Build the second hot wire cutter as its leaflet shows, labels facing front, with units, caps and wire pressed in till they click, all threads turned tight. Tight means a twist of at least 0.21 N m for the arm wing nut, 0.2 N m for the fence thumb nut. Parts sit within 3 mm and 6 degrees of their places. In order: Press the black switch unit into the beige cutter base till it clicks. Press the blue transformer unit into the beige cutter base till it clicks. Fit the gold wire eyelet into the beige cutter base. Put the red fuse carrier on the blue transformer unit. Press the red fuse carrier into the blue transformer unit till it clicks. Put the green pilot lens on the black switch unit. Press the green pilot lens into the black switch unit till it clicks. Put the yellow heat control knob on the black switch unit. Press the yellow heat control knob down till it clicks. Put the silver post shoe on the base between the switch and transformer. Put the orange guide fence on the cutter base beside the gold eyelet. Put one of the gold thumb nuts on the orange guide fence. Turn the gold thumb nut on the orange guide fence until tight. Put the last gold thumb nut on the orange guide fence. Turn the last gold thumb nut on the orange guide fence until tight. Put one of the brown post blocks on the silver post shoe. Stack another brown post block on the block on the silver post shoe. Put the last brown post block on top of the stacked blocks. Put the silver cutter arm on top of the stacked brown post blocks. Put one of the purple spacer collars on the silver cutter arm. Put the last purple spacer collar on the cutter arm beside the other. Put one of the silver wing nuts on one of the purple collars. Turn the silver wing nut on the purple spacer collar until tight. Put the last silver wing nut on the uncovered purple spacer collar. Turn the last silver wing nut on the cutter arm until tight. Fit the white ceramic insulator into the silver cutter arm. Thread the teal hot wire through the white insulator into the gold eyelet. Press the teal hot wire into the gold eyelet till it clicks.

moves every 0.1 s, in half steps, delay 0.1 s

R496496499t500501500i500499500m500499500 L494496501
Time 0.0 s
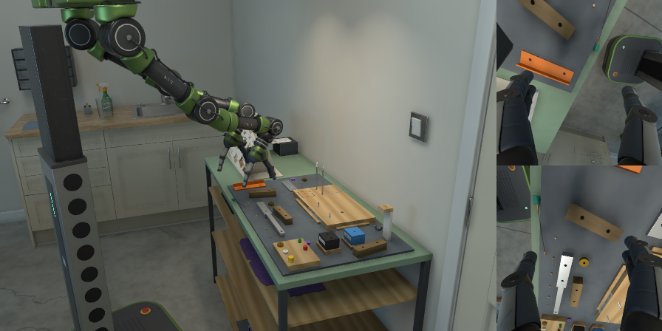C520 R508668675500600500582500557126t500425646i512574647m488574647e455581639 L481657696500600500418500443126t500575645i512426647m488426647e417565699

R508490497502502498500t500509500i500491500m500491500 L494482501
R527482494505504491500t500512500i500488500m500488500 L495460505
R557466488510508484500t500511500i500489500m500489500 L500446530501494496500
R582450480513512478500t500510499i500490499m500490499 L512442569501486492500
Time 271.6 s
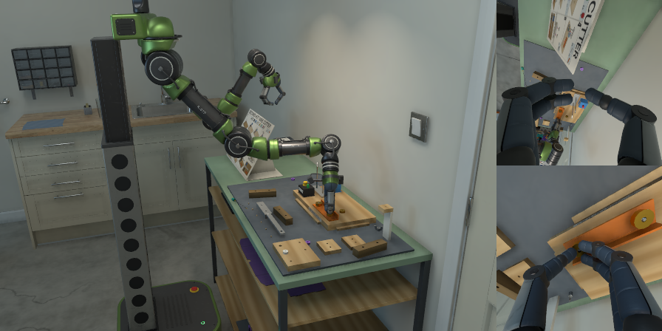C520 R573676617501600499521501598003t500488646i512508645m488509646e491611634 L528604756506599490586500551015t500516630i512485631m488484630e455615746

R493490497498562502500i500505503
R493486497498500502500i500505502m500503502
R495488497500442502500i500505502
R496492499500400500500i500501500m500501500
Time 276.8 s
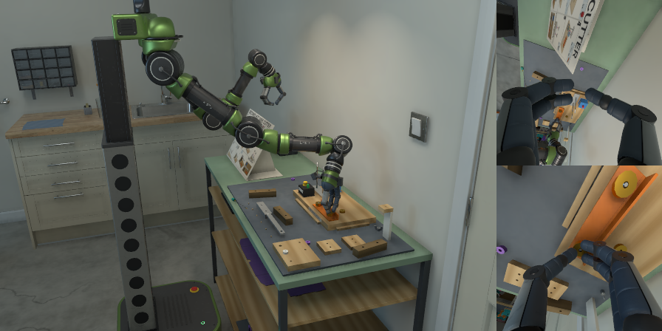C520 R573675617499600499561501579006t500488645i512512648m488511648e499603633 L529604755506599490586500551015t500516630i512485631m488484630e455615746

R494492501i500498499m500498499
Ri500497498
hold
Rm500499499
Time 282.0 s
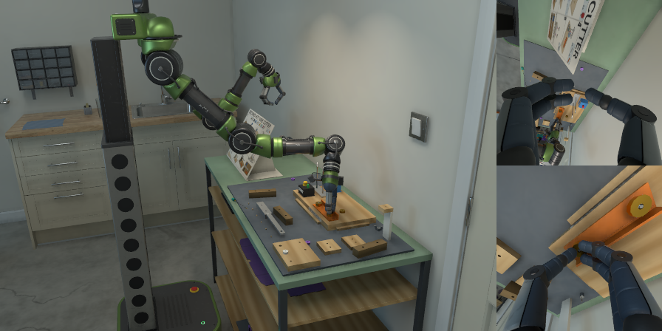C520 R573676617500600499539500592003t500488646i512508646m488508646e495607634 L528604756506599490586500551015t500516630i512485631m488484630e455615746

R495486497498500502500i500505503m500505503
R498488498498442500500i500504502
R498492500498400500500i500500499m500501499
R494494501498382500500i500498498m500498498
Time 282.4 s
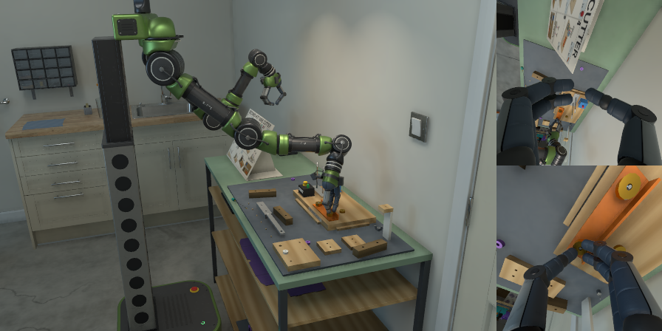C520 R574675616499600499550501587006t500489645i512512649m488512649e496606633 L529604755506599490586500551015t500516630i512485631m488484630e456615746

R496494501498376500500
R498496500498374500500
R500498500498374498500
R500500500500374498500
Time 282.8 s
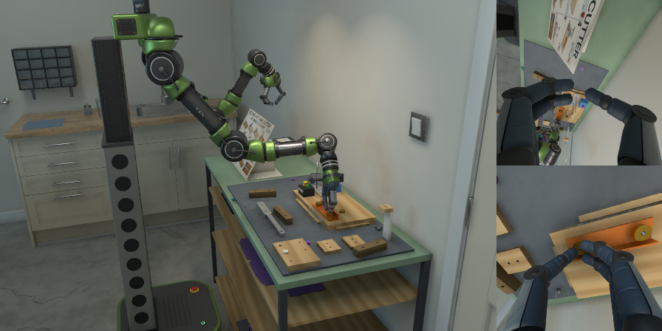C520 R573674617500600499480501598005t500489645i512510647m488511647e483617634 L529604755506599490586500551015t500516630i512485631m488484630e455615746

R498498500500374498500
R498498500500374498500
R498504500500400498500
R500516500500442498500
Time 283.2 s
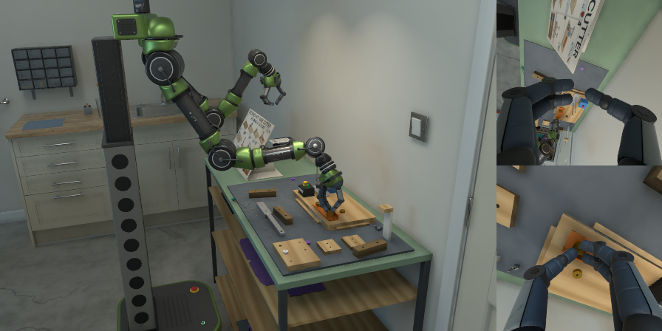C520 R574674617500600499418501557005t500489645i512510647m488511647e472624632 L529604755506599490586500551015t500516630i512485631m488484630e455615746

R498518500502504498500
R496514501502562500500
R494510501502602500500
R496508499500622500500
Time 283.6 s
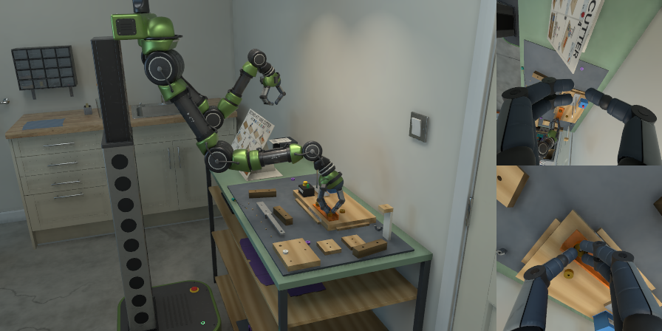C520 R574676617502600499412502547003t500489645i512509646m488510646e471625631 L529604755506599490586500551015t500516630i512485631m488484630e455615746

R498508498498628500500
R498508498498630500500i500503502
R496508499498630500500m500501502
R496508499498630500500i500503502m500502502
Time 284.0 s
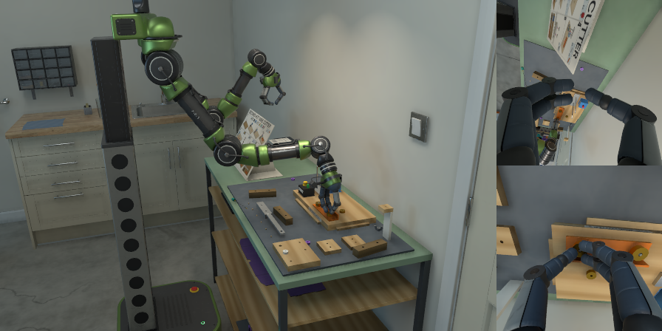C520 R573676617501600499465501594003t500489645i512508645m488509645e480619634 L529604756506599490586500551015t500516630i512485631m488484630e455615746

R495508497498628502500i500504502
R495508497498628502500i500505503
R493500497498602502500m500503503
R493490497498562502500i500506503m500504503
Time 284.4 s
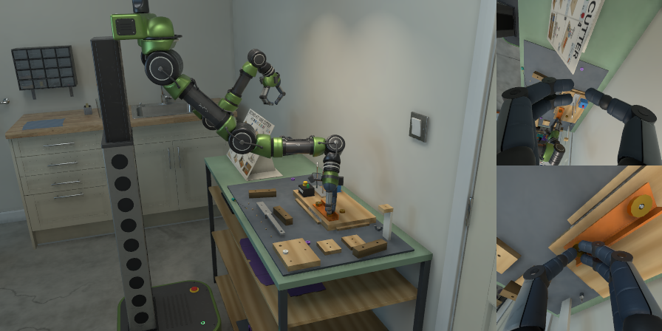C520 R573676617500600499539501592003t500488646i512508645m488508646e495607634 L528604756506599490586500551015t500516630i512485631m488484630e455615746

R493486497
Ri500505502
Ri500501500m500501500
R494492501498502500500i500498499m500499499
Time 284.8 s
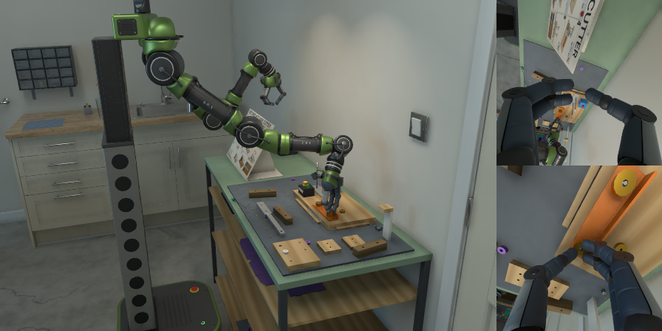C520 R573675616499600499562501579006t500489645i512513648m488512648e499603633 L529604755506599490586500551015t500516630i512485631m488484630e456615746

R496494501i500497498m500498498
hold
hold
R496498501500494500500
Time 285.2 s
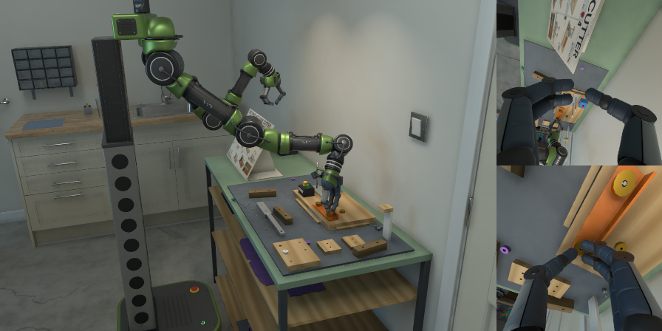C520 R573674616499600498562502578004t500489645i512511647m488510647e499602633 L529604755506599490586500551015t500516630i512485631m488484630e455615746

R496500501500458500500
R496500501502416500500
R498500500500388500500
R498498500500376498500
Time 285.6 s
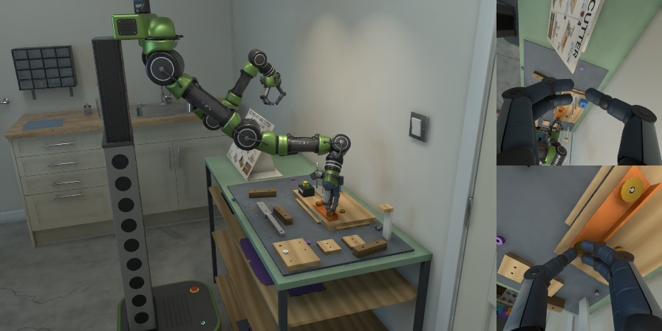C520 R573675616499600499545501589004t500489645i512510646m488510646e495607634 L529604755506599490586500551015t500516630i512485631m488484630e455615746

R498498502498374498500
R498498500498374498500
R498498500498374498500
R500498500500374498500
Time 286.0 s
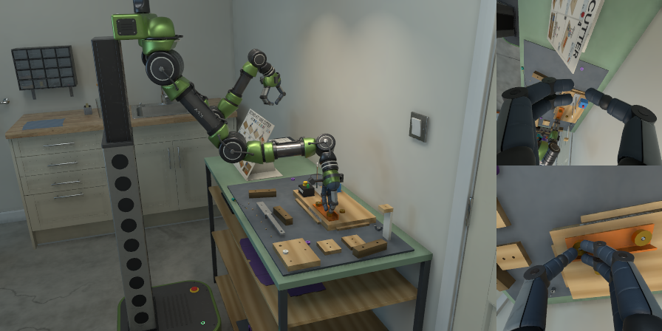C520 R573675617500600499472501596004t500489645i512510646m488510646e482619634 L529604755506599490586500551015t500516630i512485631m488484630e455615746

R500498502500374498500
R500498502500382498500
R498508500500418498500
R498518498502464498500
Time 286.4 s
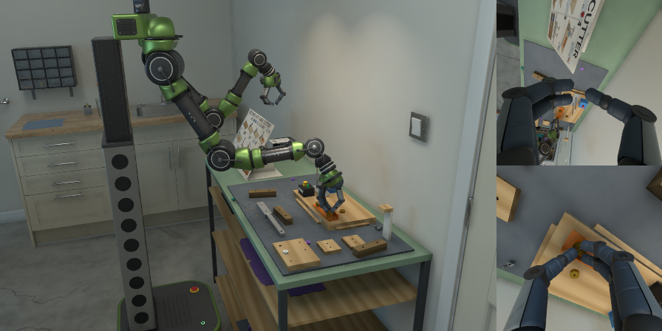C520 R574675617500600499414501551004t500489645i512510646m488510646e472625632 L529604755506599490586500551015t500516630i512485631m488484630e455615746

R498518500502528498500
R496512501502580500500
R496512501500612500500i500500501
R498510498500626500500
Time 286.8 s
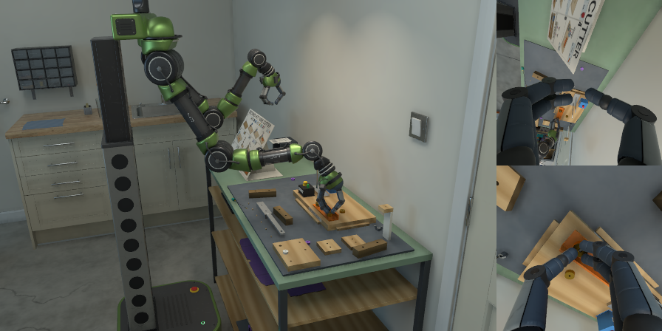C520 R574676617502600500415502552003t500489645i512509645m488509645e472625631 L528604755506599490586500551015t500516630i512485631m488484630e455615746

R498510498498628500500i500502502m500502502
R498510498498630500500i500503502
R496510499498630500500
R495510497498630500500i500504502m500503502
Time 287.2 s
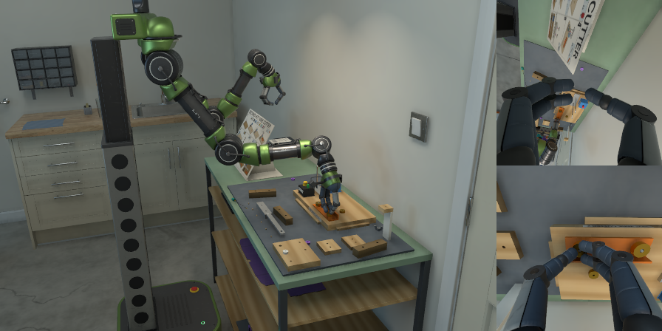C520 R573676617501600499472501596003t500489645i512508645m488508645e482618634 L528604756506599490586500551015t500516630i512485631m488484630e455615746

R495510497498628502500i500504503m500504503
R493508497498622502500t500501500i500505503
R493498497498588502500
R493488495498540502500i500506503m500505503
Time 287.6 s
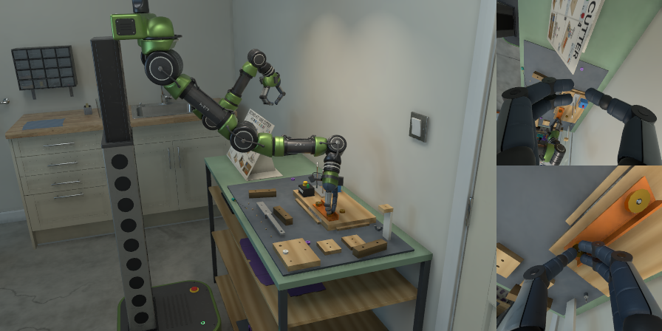C520 R573676617500600499545501589003t500488646i512507646m488508646e496606634 L528604756506599490586500551015t500516630i512485631m488484630e455615747

R495488497500474502500i500506503m500505503
R498490498500422500500i500505502
R496492501498390500500i500500499m500500499
R494494501498378498500i500497498m500498498
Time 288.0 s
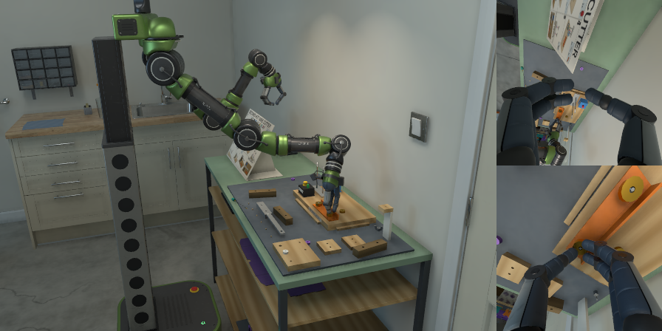C520 R574675616499600500544501590007t500489645i512513649m488513649e495607634 L529604755506599490586500551015t500516630i512485631m488484630e456615746

R496496501498374498500
R498498500498374498500
R500498500498374498500
R500498500498374498500
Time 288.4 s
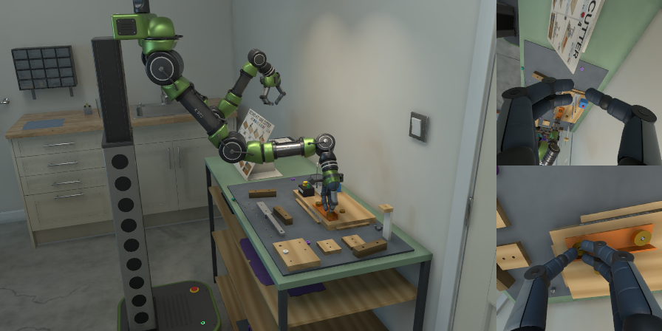C520 R573675617500600499472501596004t500489645i512511647m488511647e481619634 L529604755506599490586500551015t500516630i512485631m488484630e455615746

R498498500500374498500
R498500500500382498500
R500508500500418498500
R500518500500464498500
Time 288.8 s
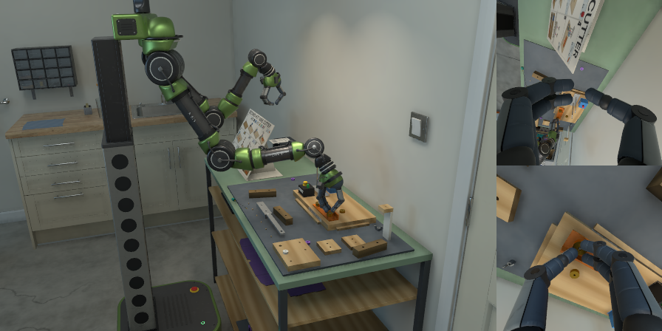C520 R574675617501600499414501551004t500489645i512510647m488510647e472625632 L529604755506599490586500551015t500516630i512485631m488484630e455615746

R498518500502528500500
R494512501502580500500
R496512501500612500500
R498510498500626500500m500501501
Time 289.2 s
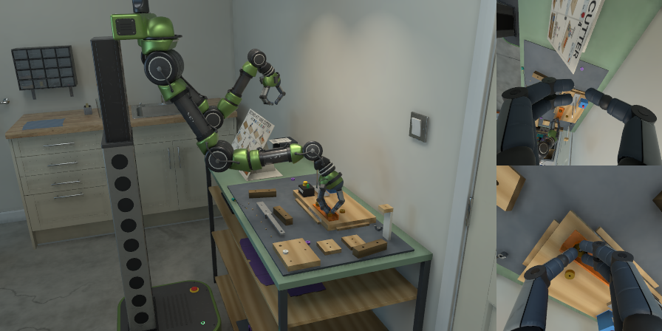C520 R574676617501600500415501552003t500489645i512508646m488509646e472625631 L528604755506599490586500551015t500516630i512485631m488484630e455615746

R498510498500628500500
R496510499498630500500i500503502
R496510499498630500500m500502502
R496510499498630502500i500504502
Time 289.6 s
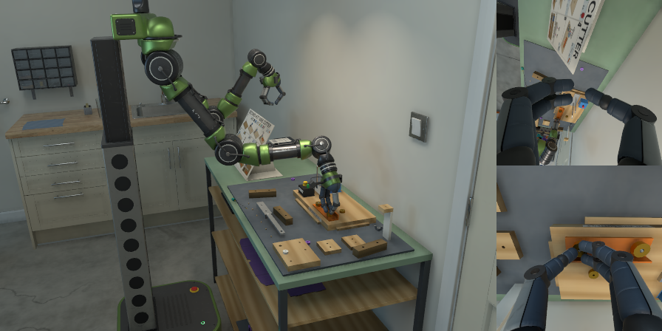C520 R573676617501600500472501596002t500489646i512508645m488509645e482619634 L528604756506599490586500551015t500516630i512485631m488484630e455615746

R495510497498630502500i500505503
R493508497498622502500
R493498497498586502500i500506503m500503503
R493488497498540502500m500504503
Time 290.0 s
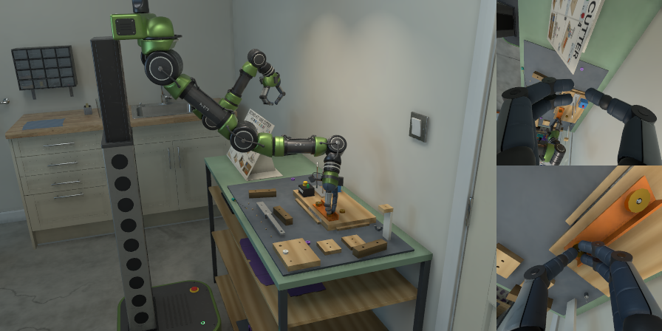C520 R573676617500600499545500589002t500489646i512507645m488508646e496606634 L528604756506599490586500551015t500516630i512485631m488484630e455615746

R495488497498474502500i500507503
R495490497498422500500
R496492499498390500500i500499500m500500499
R494494501498378500500i500497498m500499498
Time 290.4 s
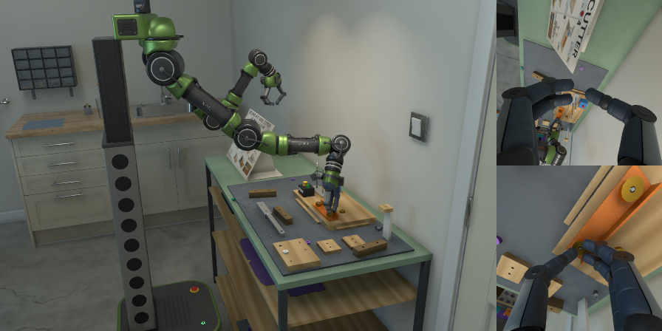C520 R574675616499600499544501590007t500489646i512514648m488512648e495607634 L529604755506599490586500551015t500516630i512485631m488484630e456615746

R498494500498376500500i500496498m500498498
R498498500498374500500
R500498500500374498500
R498500500500374498500
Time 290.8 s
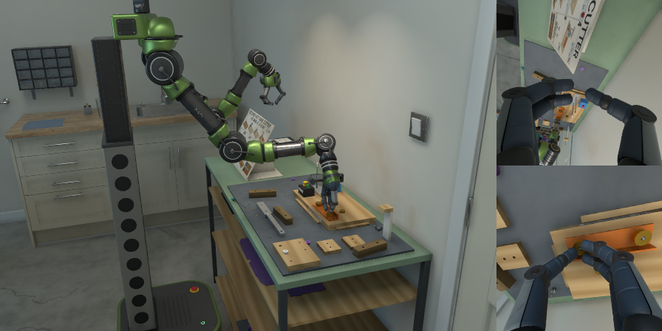C520 R573675616500600499472501596004t500489646i512510647m488510646e482618634 L529604755506599490586500551015t500516630i512485631m488484630e455615746

R498498500500374498500
R498500502500382498500
R500508502499416496500
R500518500502464498500
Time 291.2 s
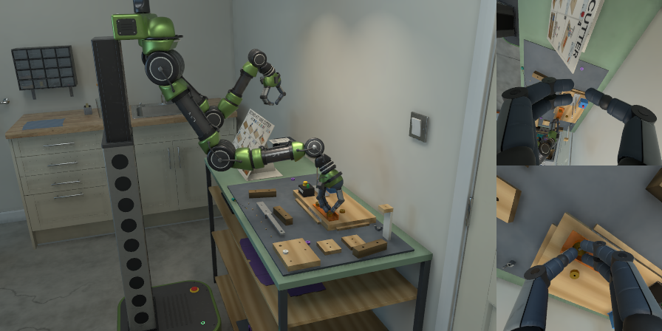C520 R574675617500600499414501551004t500489646i512510647m488510646e472625632 L529604755506599490586500551015t500516630i512485631m488484630e455615746

R498518500502528500500
R496512499502580500500
R496510499500612500500m500500501
R496510499500626500500i500502501
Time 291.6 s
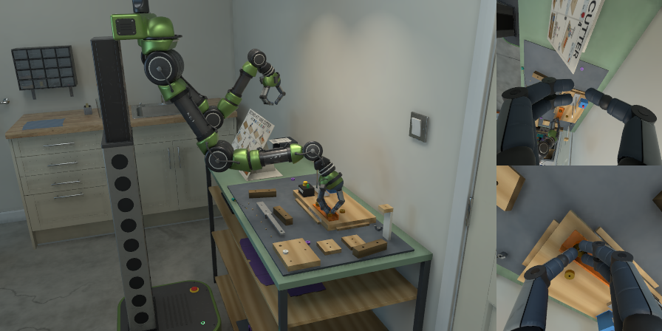C520 R574676617501600500414501552003t500489646i512508645m488509646e472625631 L528604755506599490586500551015t500516630i512485631m488484630e455615746

R496510499498630500500i500503502
R496510499498630500500
R496510499498630500500i500504502m500501502
R495510497498628502500i500505502m500502502
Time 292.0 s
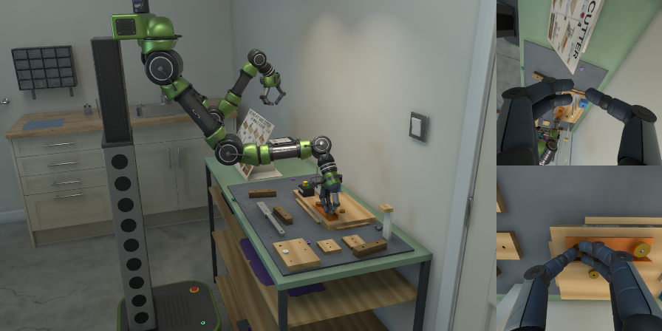C520 R573676617501600499472501596003t500489646i512508645m488509646e482619634 L529604756506599490586500551015t500516630i512485631m488484630e455615746

R495510497498628502500
R493506497498622502500i500506503
R493498497498588502500i500506503m500503503
R493488497i500507503
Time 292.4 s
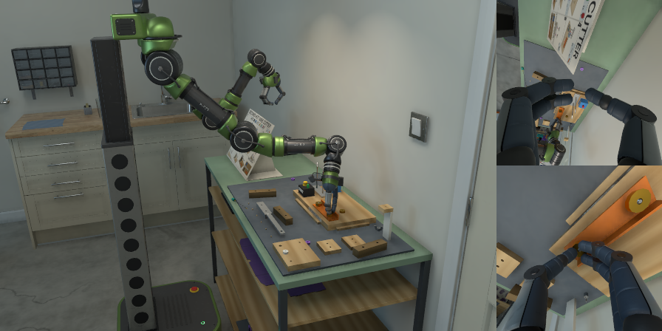C520 R573676617500600499545500589003t500488646i512508645m488509646e496606634 L528604756506599490586500551015t500516630i512485631m488484630e455615746

R493486497i500507503
hold
Ri500499499m500500499
R494494501500502500500i500496498m500499498
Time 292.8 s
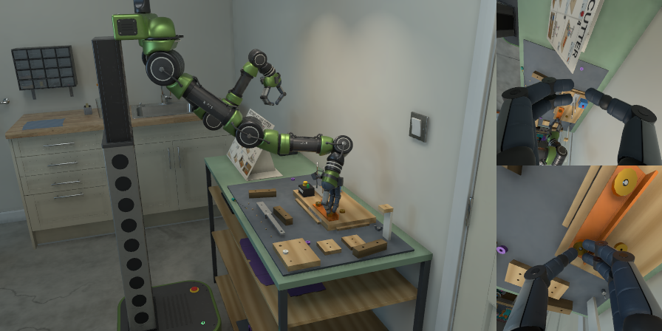C520 R573675616499600499562501579007t500489646i512514649m488511648e499603633 L529604755506599490586500551015t500516630i512485631m488484630e456615746

hold
hold
R498498500500458500500
R500498500500416500500
